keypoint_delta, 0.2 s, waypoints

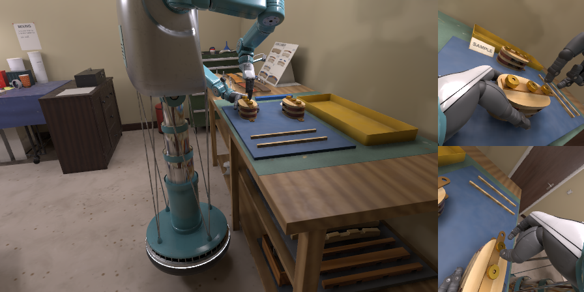R 123 288 1157, -1 100 0, -6 0 -100, 17, tips 15 24 124, 15 69 126, 6 43 75. L 114 367 1229, 9 31 -95, -98 -13 -13, 93, tips 16 7 124, 21 -100 126, 4 -101 126. Base. Camera 1266, -2 41 91, 100 5 0

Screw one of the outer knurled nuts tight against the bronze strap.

R500501500500500505500500496t500500500i500500500m500500500 L500500500504501501495499500t500497500i500502500m500502500 B500500500
